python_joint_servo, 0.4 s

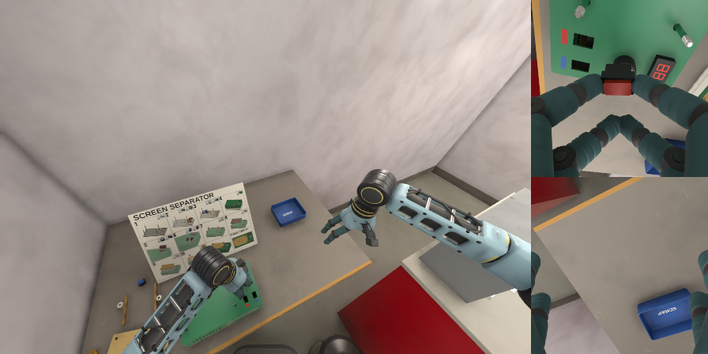R joints 47 61 -56 116 71 -94 -42, 418 -259 267, 0 0 -100, 0 100 0, 112, tips 19 -66 131, 19 66 131, -19 66 131, -19 -66 131. L joints -10 17 -32 124 13 -91 -104, 330 76 148, 17 -21 -96, 78 62 0, 18, tips 19 16 130, 19 -18 131, -19 -4 131, -19 6 131. Torso joints 930. Base. Head 0 43. Camera 136 -2 785, 73 0 -68, 0 -100 0
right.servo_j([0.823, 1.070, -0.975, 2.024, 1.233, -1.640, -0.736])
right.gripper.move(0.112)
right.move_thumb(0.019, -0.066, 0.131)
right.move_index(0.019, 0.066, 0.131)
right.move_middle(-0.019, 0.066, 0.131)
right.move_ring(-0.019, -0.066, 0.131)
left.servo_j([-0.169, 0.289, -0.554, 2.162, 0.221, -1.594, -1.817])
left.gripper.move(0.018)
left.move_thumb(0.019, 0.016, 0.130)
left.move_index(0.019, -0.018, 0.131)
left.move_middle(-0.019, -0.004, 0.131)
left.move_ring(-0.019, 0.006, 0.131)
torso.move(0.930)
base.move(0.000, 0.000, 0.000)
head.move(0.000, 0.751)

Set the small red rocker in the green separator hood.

right.servo_j([0.824, 1.069, -0.975, 2.022, 1.233, -1.640, -0.737])
left.servo_j([-0.156, 0.340, -0.639, 2.172, 0.315, -1.584, -1.970])
left.gripper.move(0.003)
left.move_thumb(0.019, 0.001, 0.124)
left.move_index(0.019, 0.006, 0.119)
left.move_middle(-0.019, 0.021, 0.115)
left.move_ring(-0.019, -0.020, 0.116)
